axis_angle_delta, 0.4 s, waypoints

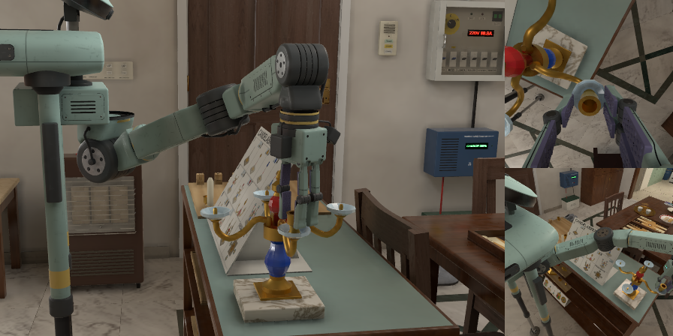R 497 -579 222, 0 3 -100, 34 -94 -3, 43. Base. Camera 135 -1543 515, 28 94 -21, 96 -28 2

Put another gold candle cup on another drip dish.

position: -0.3 2.9 4.5; rotation: -0.04 0.03 1.00 1.0
base: 0.0 0.0 0.0
